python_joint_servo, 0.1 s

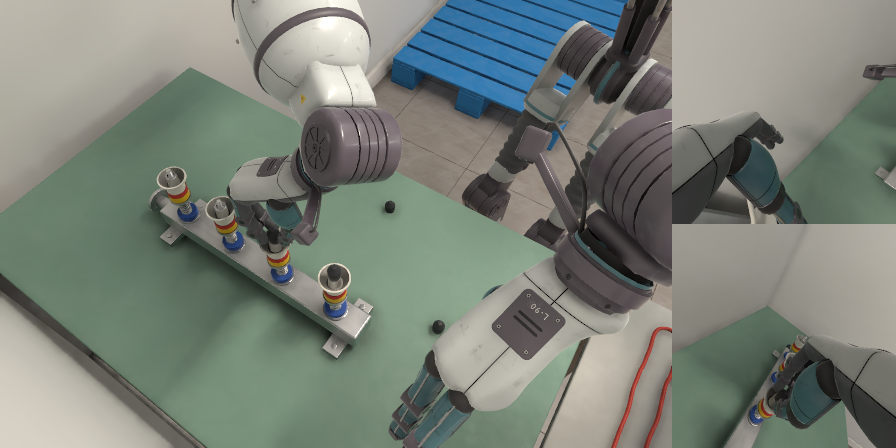R joints 104 26 -102 95 62 -106 138, 727 -95 187, 0 0 -100, 36 -93 0, 8, tips 21 39 153, 34 69 155, 9 67 154. L joints 66 43 -34 112 43 -95 39, 729 242 323, 0 0 -100, -100 0 0, 119, tips 21 13 152, 30 -130 154, 6 -130 154. Torso joints 523. Base. Camera 900 271 794, -35 -43 -83, -77 64 -2
right.servo_j([1.819, 0.446, -1.779, 1.660, 1.087, -1.844, 2.414])
right.gripper.move(0.008)
right.move_thumb(0.021, 0.039, 0.153)
right.move_index(0.034, 0.069, 0.155)
right.move_middle(0.009, 0.067, 0.154)
left.servo_j([1.152, 0.752, -0.590, 1.949, 0.743, -1.655, 0.684])
left.gripper.move(0.119)
left.move_thumb(0.021, 0.013, 0.152)
left.move_index(0.030, -0.130, 0.154)
left.move_middle(0.006, -0.130, 0.154)
torso.move(0.523)
base.move(0.000, 0.000, 0.000)

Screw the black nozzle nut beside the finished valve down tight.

right.servo_j([1.819, 0.452, -1.778, 1.666, 1.082, -1.834, 2.409])
right.move_thumb(0.020, 0.040, 0.153)
right.move_index(0.035, 0.069, 0.155)
right.move_middle(0.009, 0.068, 0.154)
